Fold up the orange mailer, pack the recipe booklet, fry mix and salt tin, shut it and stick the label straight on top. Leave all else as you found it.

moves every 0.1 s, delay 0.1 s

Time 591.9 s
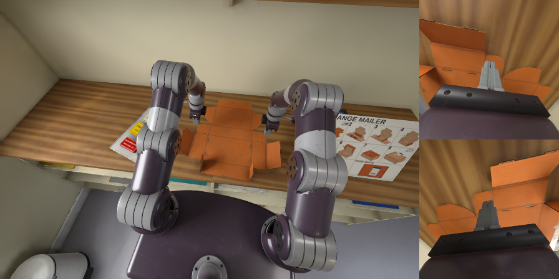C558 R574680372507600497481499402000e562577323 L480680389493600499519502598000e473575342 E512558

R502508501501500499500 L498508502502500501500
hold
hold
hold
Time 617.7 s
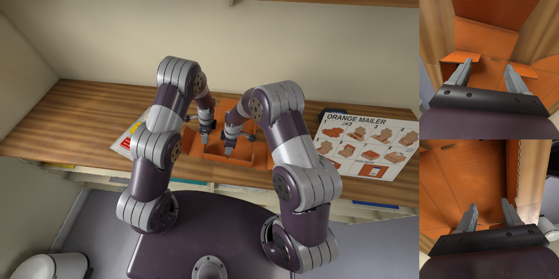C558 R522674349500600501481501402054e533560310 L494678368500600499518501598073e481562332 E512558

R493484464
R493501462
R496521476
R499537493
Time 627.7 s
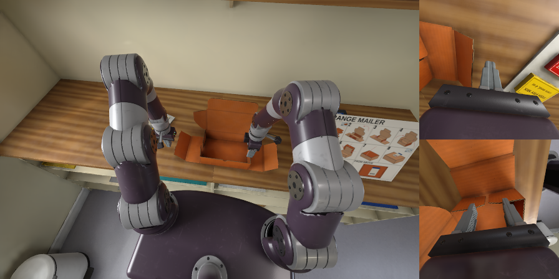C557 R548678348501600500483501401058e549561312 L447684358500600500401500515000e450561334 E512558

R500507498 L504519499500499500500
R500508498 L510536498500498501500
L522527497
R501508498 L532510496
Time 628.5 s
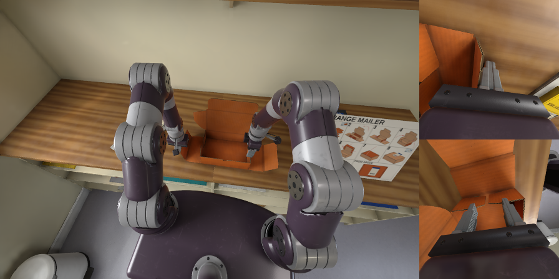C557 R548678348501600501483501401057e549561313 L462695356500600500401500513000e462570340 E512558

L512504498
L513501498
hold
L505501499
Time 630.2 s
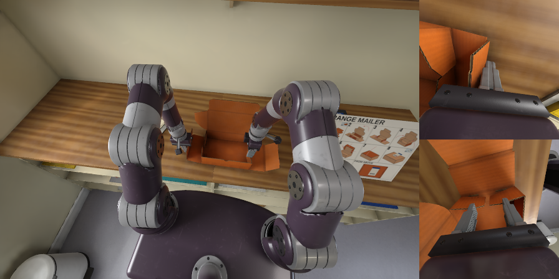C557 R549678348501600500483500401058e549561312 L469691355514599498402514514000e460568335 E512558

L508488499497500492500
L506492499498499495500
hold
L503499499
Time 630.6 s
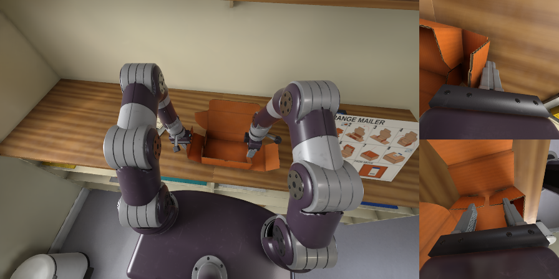C557 R549678348500600499483500401059e549562312 L470688355521598496403522513000e458566334 E512558

hold
L504498499499500498500
L514490498497500492500
L524481496496500486500
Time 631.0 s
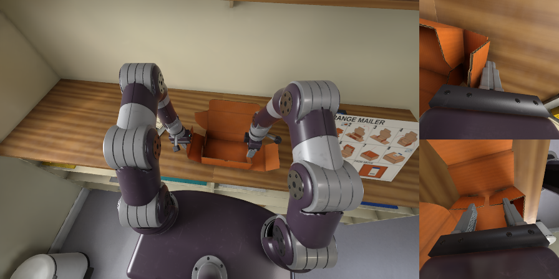C557 R549678348501600500483500401057e549562312 L472686355526596494404527512000e458566334 E512558

L528482495495500487500
L527487495494500490500
L523491496495499493500
L517493496497499496500
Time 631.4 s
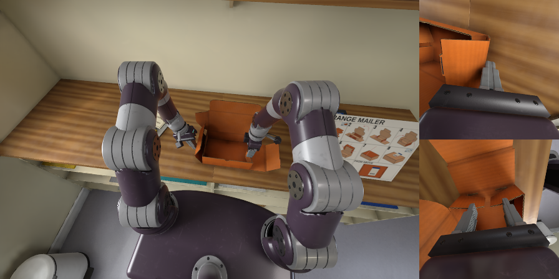C557 R548679348500600500483500401057e549562312 L483680353540591487410542509000e459564333 E512558

L500488498497500496500
L483482499496500496540
L484487497495499496540
L495496493493499497540
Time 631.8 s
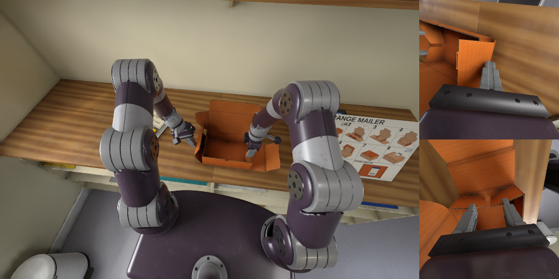C557 R548679348500600501483501401057e549562312 L479675352546587482412547506028e455562332 E512558

L511500491491500499537
L523501490491501503518
L529504492491502509500
L530507495490503512500
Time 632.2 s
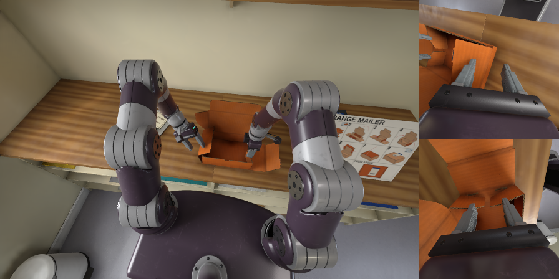C557 R548679348500600501483501401058e549562312 L487675349541586470410543500058e462564334 E512558

L526505495492503512500
L521503494494503511494
L512507493495505512500
L504512494496506514496
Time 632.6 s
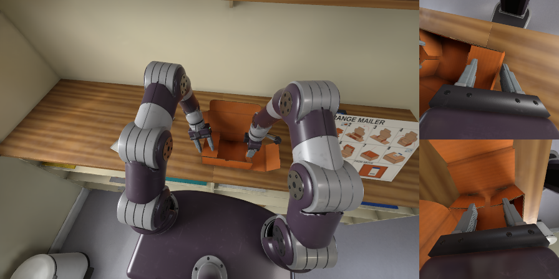C557 R548679348500600501483501401057e549562312 L496678346522588458403525502052e474568336 E512558

L499515496496507515500
R501507497500500500504 L498518497497507515494
L494518499499507514500
L490517499501506512490
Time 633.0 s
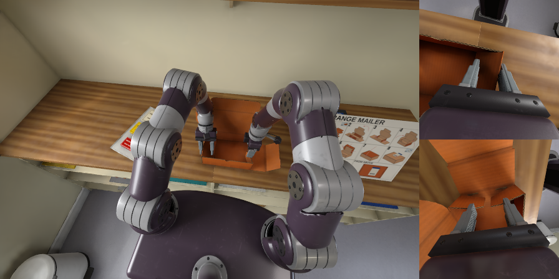C557 R548678348500600501483501401061e549561312 L494685345497588453401503512043e483575338 E512558

R501508497 L489514500502504508490
L490512500501503505486
L491509500500502504500
L494506500500502503477
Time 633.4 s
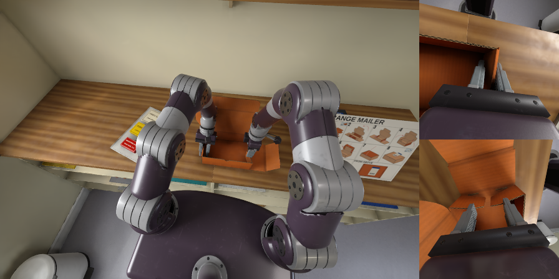C557 R548678348500600501483501401060e548561312 L490689346487588454402494517021e484579339 E512558

hold
L498502499
hold
L498502499
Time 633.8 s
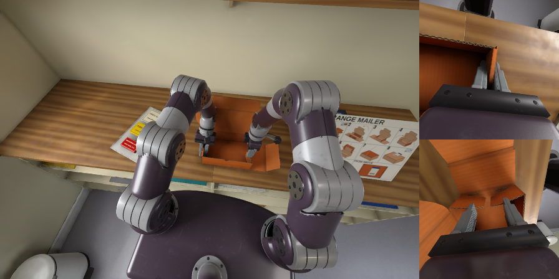C557 R548678348500600501483501401060e549561312 L490689346487588455402494517015e484579339 E512558

hold
hold
hold
hold
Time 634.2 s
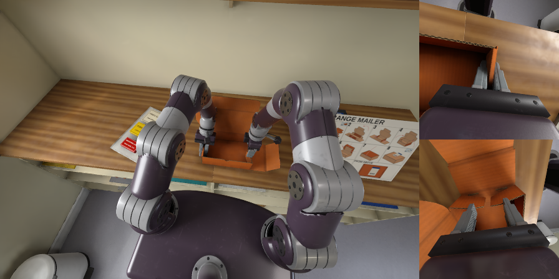C557 R548678348500600501483501401060e549561312 L490690346487588455402494517014e484579339 E512558

hold
L495503499500501502510
L493504500500501502508
L494506500
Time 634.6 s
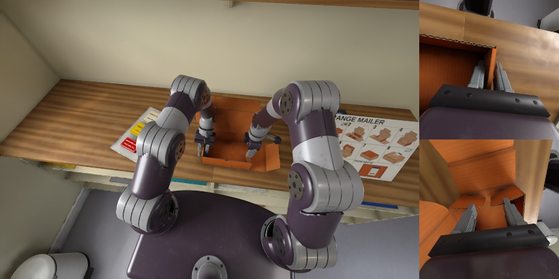C557 R548678348500600501483501401060e548561312 L488690346486588455402493517025e484580340 E512558

L497506500
L497508500
L497509500
L497510499
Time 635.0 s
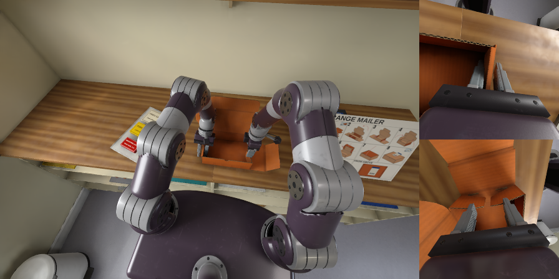C557 R548678349500600501483501401060e548562313 L488692347486589456402493517024e484581340 E512558

L497511499
hold
L497507498497500502504
L500500497497500501500
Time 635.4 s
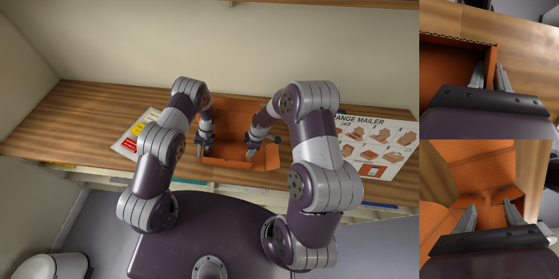C557 R548678349500600501483501401060e548562313 L488693347486590459402493517028e484581340 E512558

L503492496497500499500
L504485496501499498500
L503479497506499497500
L502478498508499497500
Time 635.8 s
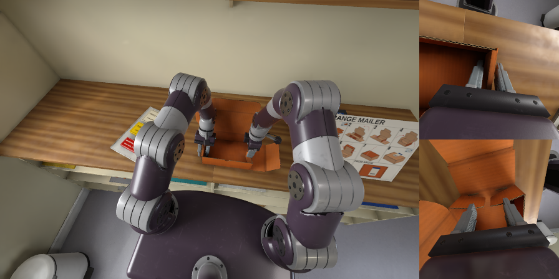C557 R548678348500600501483501401060e549561312 L490687345489592462401495516028e483574336 E512558

L502478500509499497500
L503479504510500498500
L503480509512501500500
L504480511514500501500
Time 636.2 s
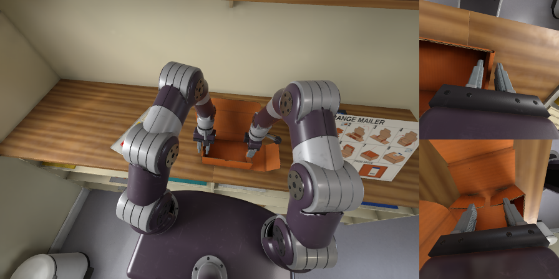C557 R548678348501600501483501401060e549561312 L491678347492597478401495515028e482562328 E512558

L504481511513500500500
L502488506507500500500
L501496502502500501472
L500503500
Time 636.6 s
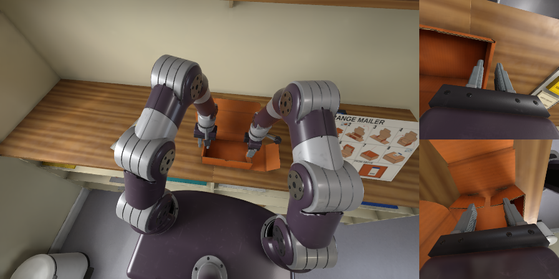C557 R548678348500600501483501401060e549561312 L491673351491599491401493514011e482556324 E512558

L500508500
L500510500
L501510499
L502509499
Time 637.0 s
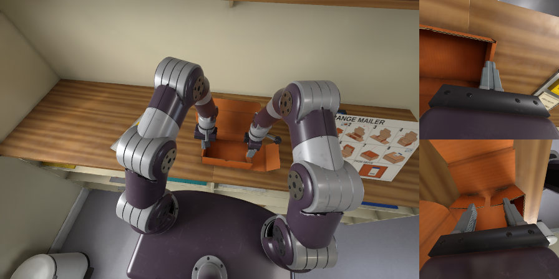C557 R548678348500600501483501401060e549561312 L491677351491599490401492514000e482559325 E512558

L502509499
L502510499
L502511499
hold
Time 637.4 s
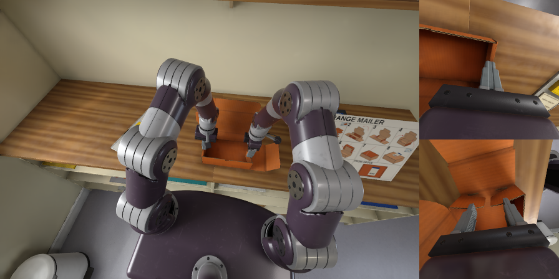C557 R549678349501600501483501401060e549562313 L492677351491599492401492514000e483559326 E512558

hold
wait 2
L501506500
L500503500
hold
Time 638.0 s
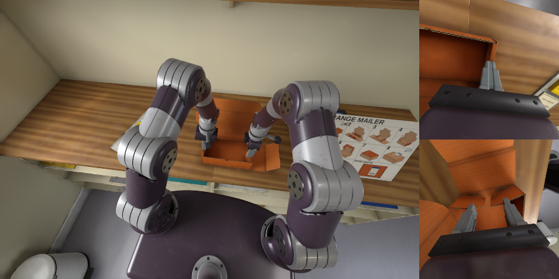C557 R548678349500600501483501401060e549561313 L492677351491599491401492514000e483559326 E512558

hold
hold
R501501497
R502494497500501500500 L500503500
